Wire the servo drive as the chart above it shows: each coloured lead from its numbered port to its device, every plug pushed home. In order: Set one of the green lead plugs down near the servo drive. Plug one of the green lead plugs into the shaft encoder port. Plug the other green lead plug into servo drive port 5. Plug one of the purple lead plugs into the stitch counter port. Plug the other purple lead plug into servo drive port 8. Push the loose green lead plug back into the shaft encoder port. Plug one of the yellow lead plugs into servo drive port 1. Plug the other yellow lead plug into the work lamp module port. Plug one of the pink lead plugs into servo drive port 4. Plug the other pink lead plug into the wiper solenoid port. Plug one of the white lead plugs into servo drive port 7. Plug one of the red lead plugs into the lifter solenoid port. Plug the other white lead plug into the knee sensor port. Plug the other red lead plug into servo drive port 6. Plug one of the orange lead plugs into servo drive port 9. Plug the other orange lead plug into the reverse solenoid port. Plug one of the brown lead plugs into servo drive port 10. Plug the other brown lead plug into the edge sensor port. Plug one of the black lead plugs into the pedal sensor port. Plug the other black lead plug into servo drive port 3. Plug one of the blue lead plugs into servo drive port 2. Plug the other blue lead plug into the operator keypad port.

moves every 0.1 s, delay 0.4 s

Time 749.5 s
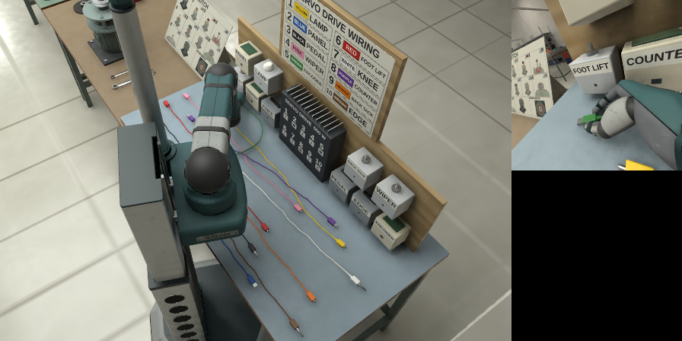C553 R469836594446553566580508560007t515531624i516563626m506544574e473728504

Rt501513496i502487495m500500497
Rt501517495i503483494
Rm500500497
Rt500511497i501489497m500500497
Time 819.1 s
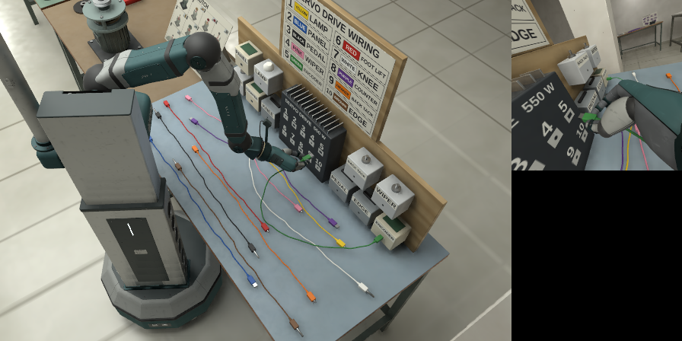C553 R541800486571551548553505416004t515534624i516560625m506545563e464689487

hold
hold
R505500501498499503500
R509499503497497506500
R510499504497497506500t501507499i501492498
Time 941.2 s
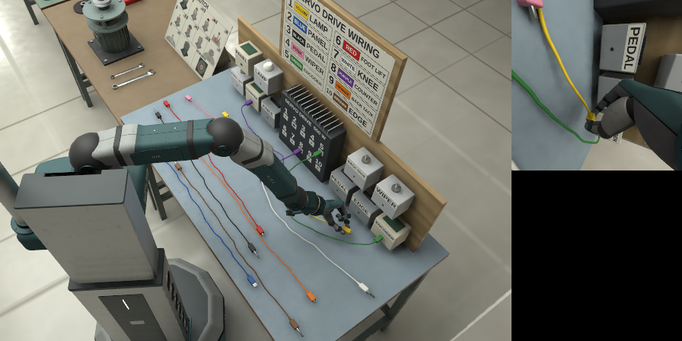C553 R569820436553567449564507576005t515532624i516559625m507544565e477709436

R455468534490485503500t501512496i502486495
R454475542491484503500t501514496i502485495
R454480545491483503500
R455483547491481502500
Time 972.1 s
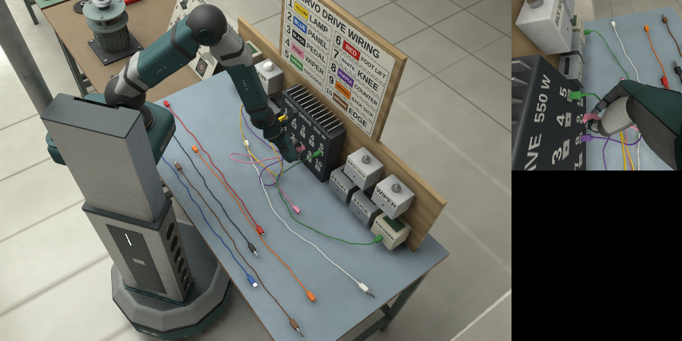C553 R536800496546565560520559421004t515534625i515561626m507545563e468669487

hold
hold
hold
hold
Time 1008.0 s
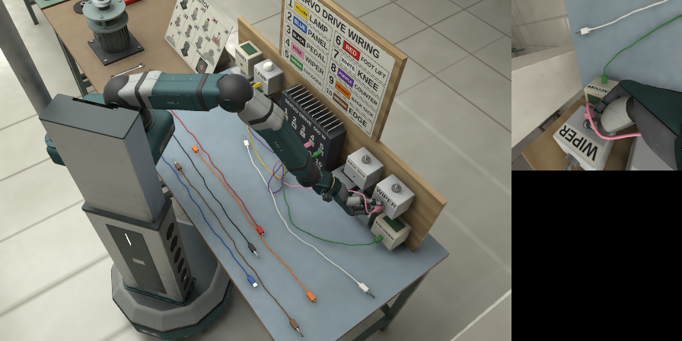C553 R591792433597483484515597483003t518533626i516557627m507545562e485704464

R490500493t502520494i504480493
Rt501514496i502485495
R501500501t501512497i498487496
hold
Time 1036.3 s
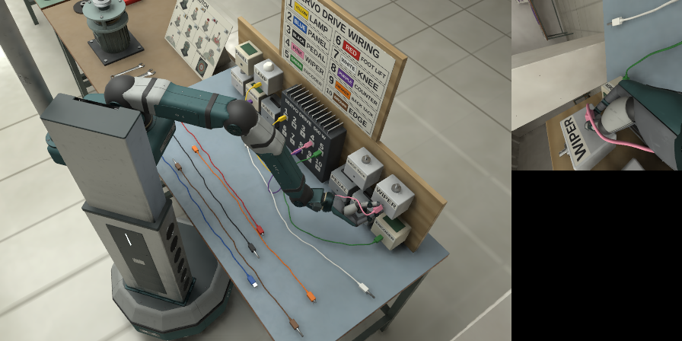C553 R590793432586448498546577456004t515533626i516558627m507545563e487725462

Rt503534486i506466484
Rt503535485i506466483
Rt504535485
R502499500m500500499
R504499501
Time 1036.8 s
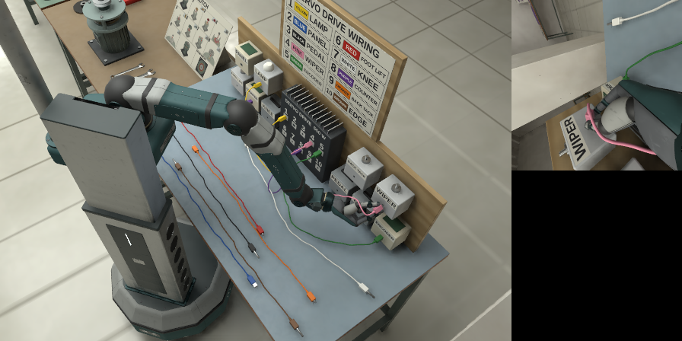C553 R590793432586448498546577456003t515533626i516558627m507545563e487725462

R506499503500499500500
R507499504
R508498504
R509498506499499500500
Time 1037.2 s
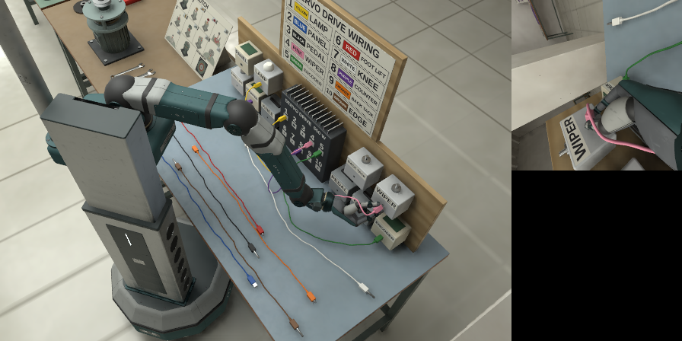C553 R591793432586448498546577456003t515533626i516557627m507545563e487725462

R510498507
R512498507
R512497508500499500500
hold
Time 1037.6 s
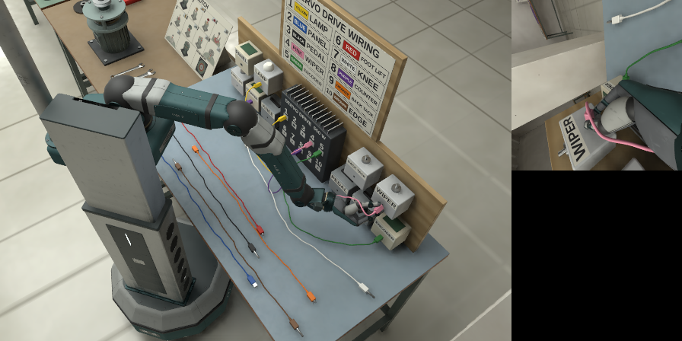C553 R591793432586448499546577456003t518533626i517557627m507545562e488726462

hold
hold
R512496508
hold
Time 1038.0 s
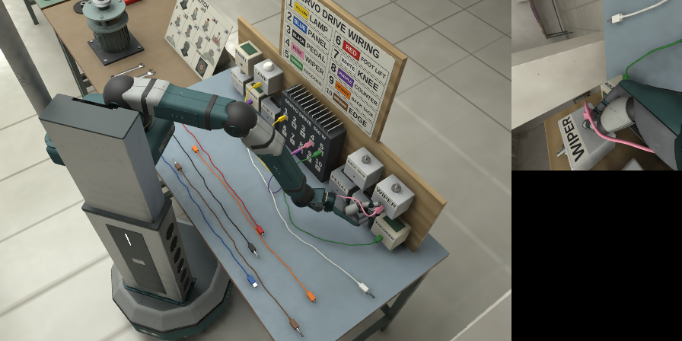C553 R592794432586448499546577457004t520532626i517556627m507545562e488727463

R512496508
hold
hold
hold
R512496508
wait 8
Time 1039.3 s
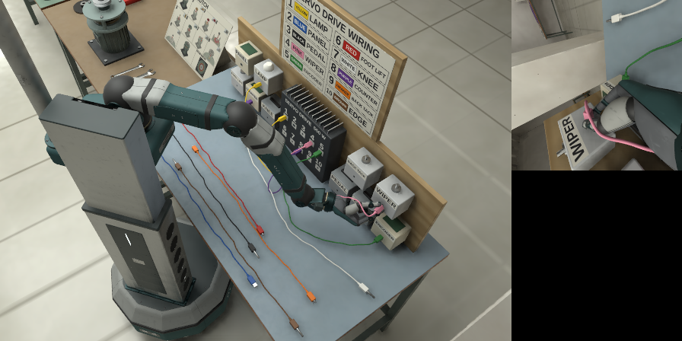C553 R592794432586448499546577457004t520532626i517556627m507545562e488727463

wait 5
R512496508
hold
hold
hold
R511496508
R510495509
hold
R510494510
R509494511499498500500
R509494511
hold
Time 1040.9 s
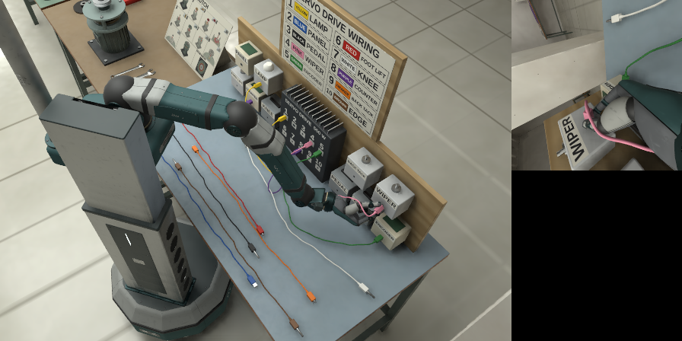C553 R592794432586448499546577457003t520532626i517556627m507545562e488726463

hold
hold
hold
hold
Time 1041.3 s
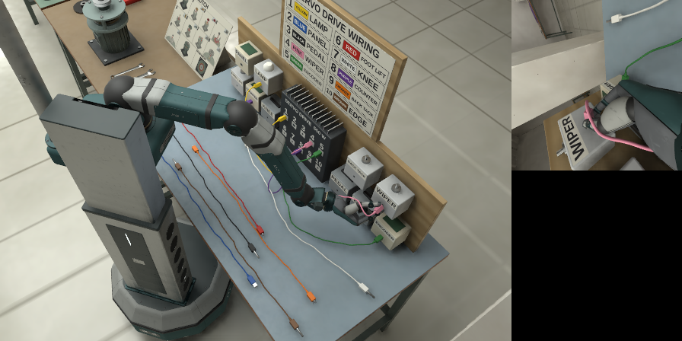C553 R592794433586449499546578456003t520533626i517556627m507545562e488725463

hold
hold
hold
hold
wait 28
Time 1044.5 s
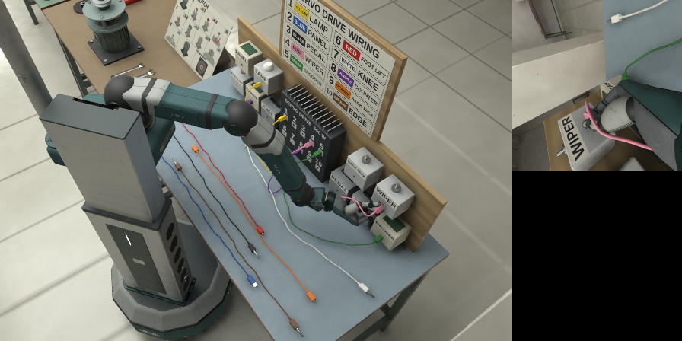C553 R592794433586449499546578456003t520533626i517556627m507545562e488725463

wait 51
R509494510502499503500
R509494509505499506500
R509495508506499507500
R508496507506499508500
R508496507506499508500
R508495507506500508500
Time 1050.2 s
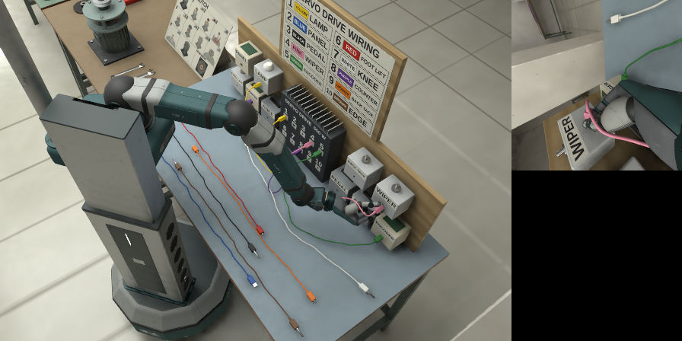C553 R592794433588452498543580459003t520533626i517556627m507545562e488722463

R508495507506500508500
R508495507506500508500
R508495507506500508500
R508495507506500508500
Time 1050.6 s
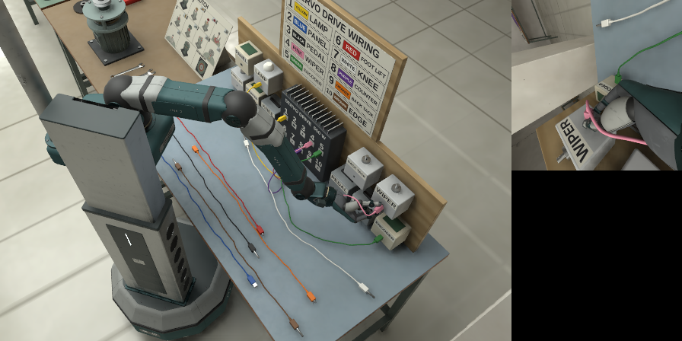C553 R591793433593464492532589467003t520532626i517556627m507545562e487714463

R508495507506500508500
R508495506506501508500
R509496507
R510497507501499501500
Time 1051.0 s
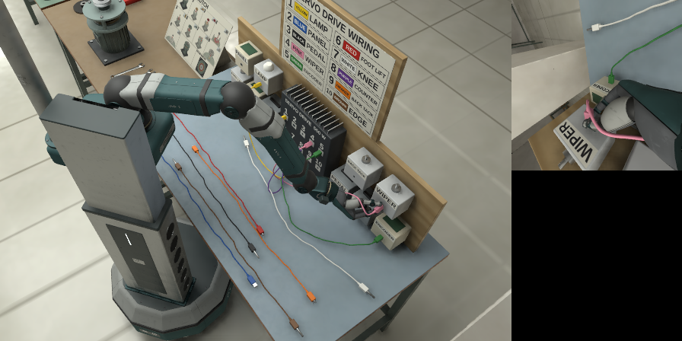C553 R591793433596474488522594475003t520533626i517556627m507545562e486707464

R510497507
hold
R510497507
hold
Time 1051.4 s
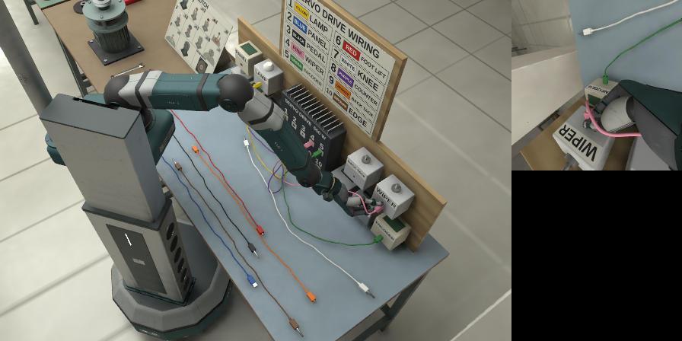C553 R591793433598484485513597481003t519532626i517556627m507545562e485704464

R510497507
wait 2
R505498504t499532487i504471486m500500501
R501499501500500500500t498519493i502485493m500499505
R500500501500500500500t497503498i499503499m500498510
R500500500500500500500t496497498i498508499m500500508
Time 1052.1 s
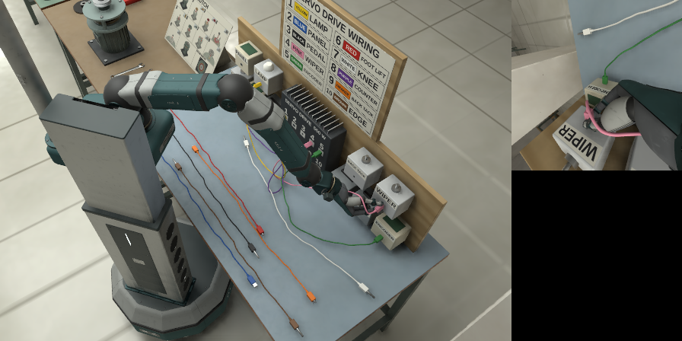C553 R591792433598484486513597481003t519533626i517557627m507545562e485704464

R499499499501500502500t496496499i498507499m500500506
R497499498501501504500t497497499i498506499
R496497495501501504500t498498499i499502499
R496497494501501504500i500499500m500500501
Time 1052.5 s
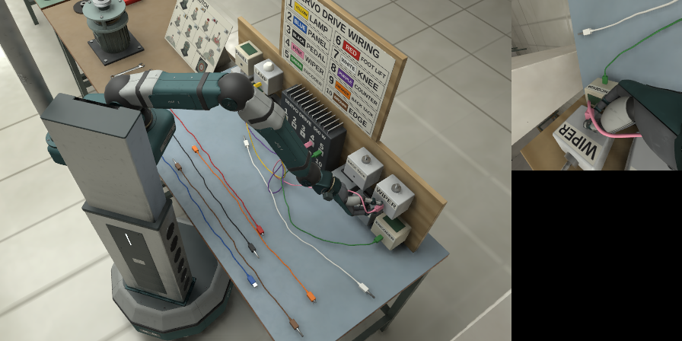C553 R591792433598484485513597481005t517532625i516560626m507544571e485703464

R497497497
hold
R500500501
Rt500500501
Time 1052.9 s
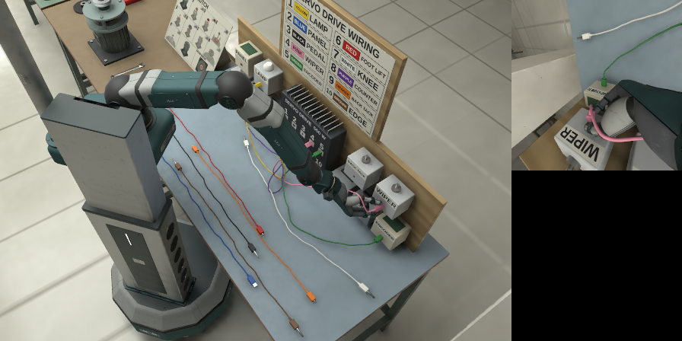C553 R590792432598490484508598483011t514529624i515565625m507544574e484701464

Rt501501501
Rt501503500i501496500
Rt501505500
Rt500505500i500495500
Rt500501500i500496500
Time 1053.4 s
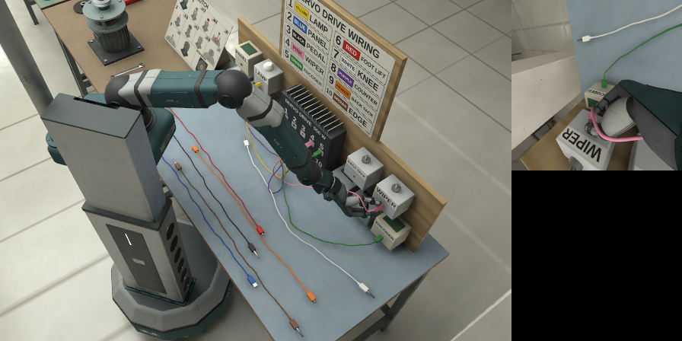C553 R590792431598490484507598483010t514528624i515564625m507544574e483700464

Rt501502499i500497499
Rt501509497i501491497m500500498
Rt502516496i503486495m500500497
Rt502517495i503484494m500500497
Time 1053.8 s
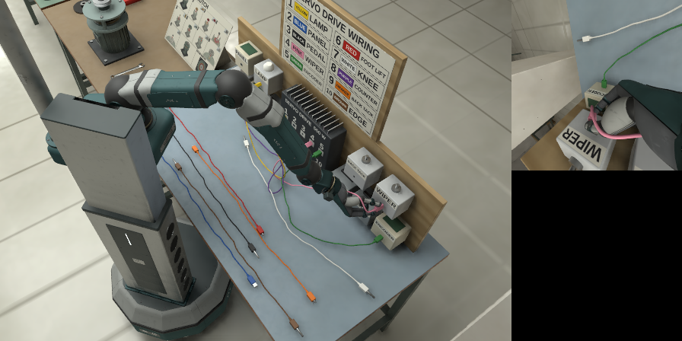C553 R590792431598490484507598483005t515532624i516559625m507544574e483700464

Rm500500497
R499500499m500500497
Rm500500497
Rm500500497
hold
Rm500500497
hold
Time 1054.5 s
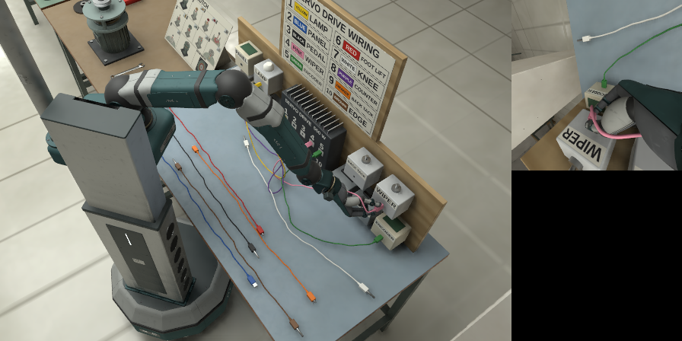C553 R590792431598490484507598483003t515533624i516559625m507544568e483700464

Rt503523491i504478490m500500497
Rt503527489i504474488
Rt503528488i505473487m500501498
hold
R500500500
R501500501
R503500502
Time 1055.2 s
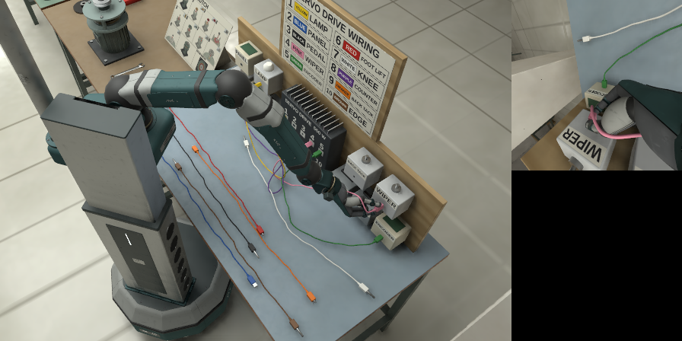C553 R590791431598490484507598483003t515534624i516558625m507544564e483700464

R504500503
R506500504500499501500
R507500505
R508500506500499500500
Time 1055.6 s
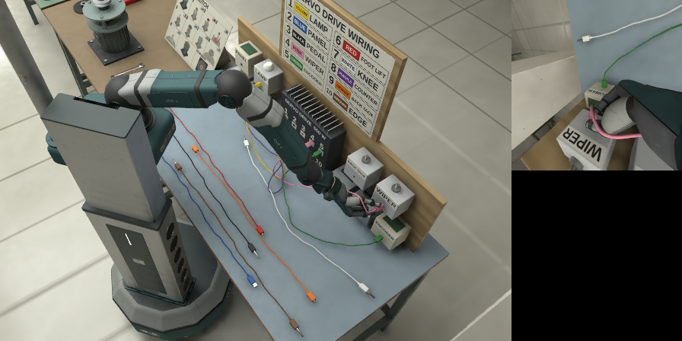C553 R590791431598490484507598483003t515534624i517558625m507545563e484700464

R509500506
hold
R508499506
hold
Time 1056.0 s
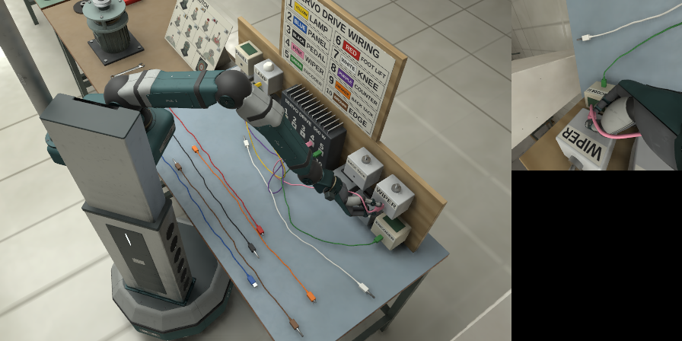C553 R590792432598491484507598483003t517534624i517558625m507545563e484701464

hold
R504500503
R500500501t500519493i502480492m500499502
R499500500500500500500t498504498i499496498m500498507
R498500501t497493500i497507500m499499507
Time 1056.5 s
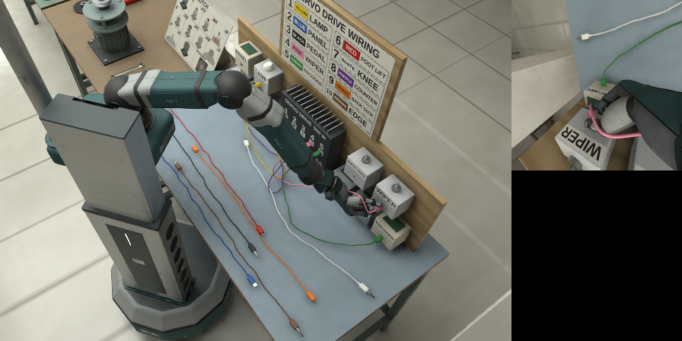C553 R591792432598491484507598484003t518534624i518559625m507545563e484701464

R489501502500500500500t497492501i497509500m499500506
R479503504t498492501i498509500
R472504504t499494500i499504500m500500502
R468504503498500501500t499496500m500500502
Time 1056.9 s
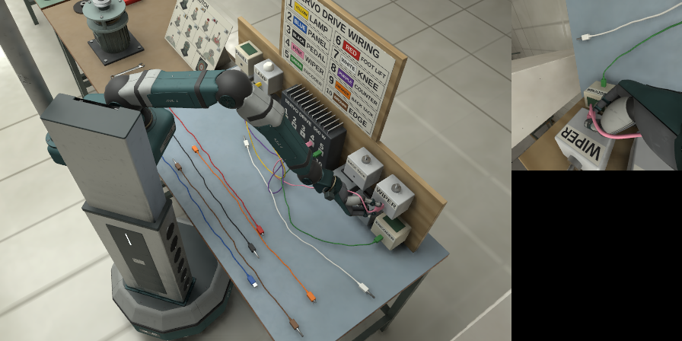C553 R590792432598490484507598483004t517533624i517560625m507544567e484700464

R465504500493497502500i500499500m500500502
R465503497487494504500m500500502
R469502494480491506500
R473500491476489507500t501500500
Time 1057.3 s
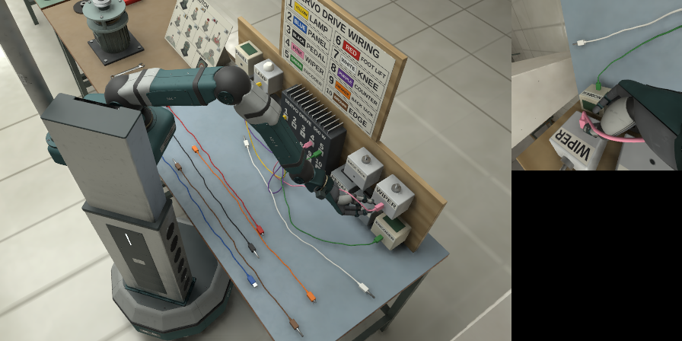C553 R581794434598491484506598483016t515525624i515568625m506544572e482695464

R479500491480491506500t501502500
R486500494486494505500
R493500497492496503500t500502500
hold
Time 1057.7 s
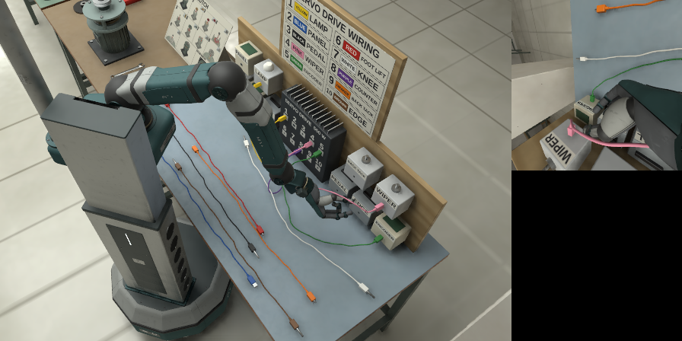C553 R565795432600497498502590456017t514524625i515568625m506544574e479691461

Rt500501500
hold
hold
hold
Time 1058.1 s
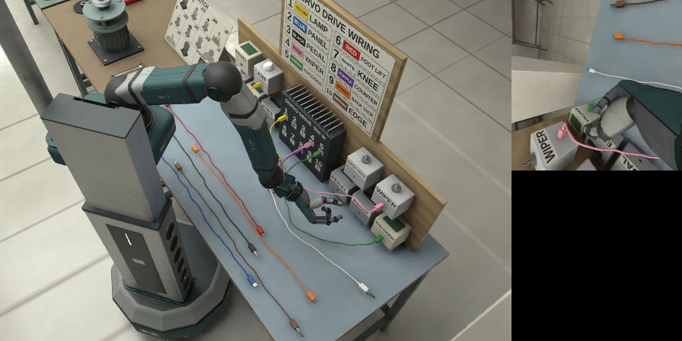C553 R561795431600502505501583445015t515526625i515568625m506544574e478690459

hold
hold
R497494497494497502500
R494487493487494505500
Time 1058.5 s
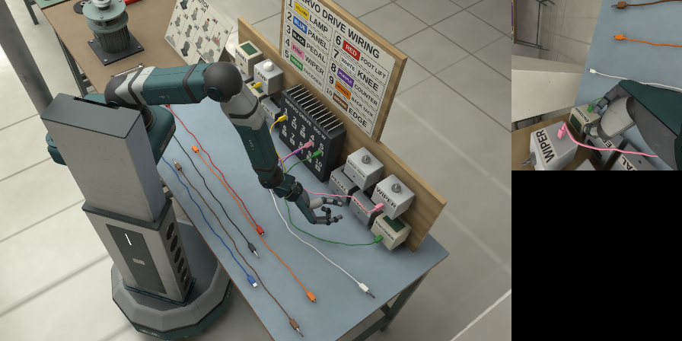C553 R561795431600502505501583445015t515526625i515568625m506544574e478690459

R492479488479490508500
R492475485473487511500
R496475481469484514500
R502478477466483515500
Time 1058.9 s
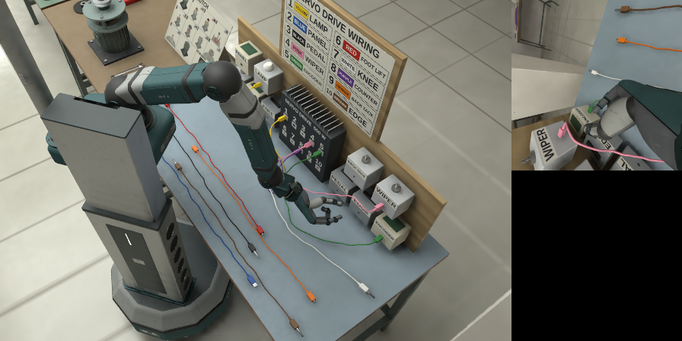C553 R560791429599508510501575434014t515526625i515568625m506544574e476687458

R510483473466482516500
R516489471466482517500
R520493470466481517500
R522496469467481517500
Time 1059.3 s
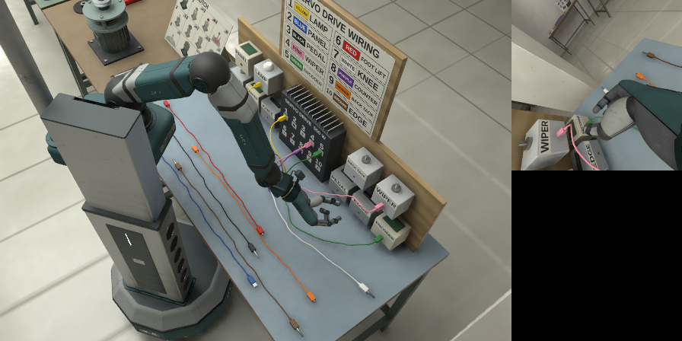C553 R558783422592532522506543410014t515526625i515568625m506544574e469679456

R522497469468480517500
R521499471468480517500
R519504476468479518500
R516509481468479518500
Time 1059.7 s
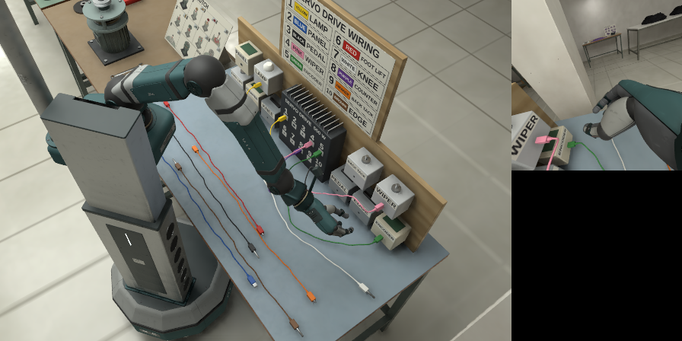C553 R566781409573565521528500404014t515526625i515568625m506544574e469681451

R512515487469478517500
R508520493469478517500
R505525498469477517500
R503528501469477516500
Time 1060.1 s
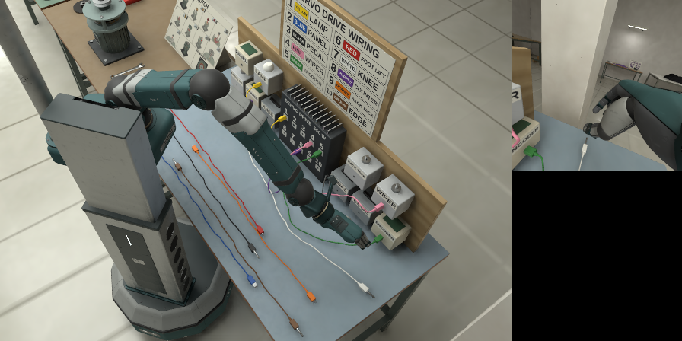C553 R573783398547588503560470426014t515526625i515568625m506544574e472688448

R503530502469477516500
R502531502469477516500
R501533503469477516500
R502534502470477516500
